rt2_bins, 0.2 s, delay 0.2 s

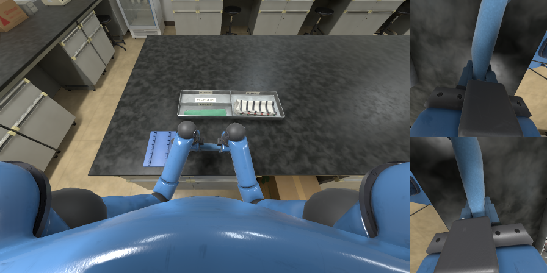R 415 -93 844, 16 12 -98, 99 -6 15, 29. L 423 40 844, 15 -13 -98, -99 6 -15, 28. Base. Head 0 60. Camera 97 0 1519, 50 0 -87, 0 -100 0

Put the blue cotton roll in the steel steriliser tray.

0 141 129 135 128 120 128 193 140 130 135 128 120 130 196 128 128 128 128 128
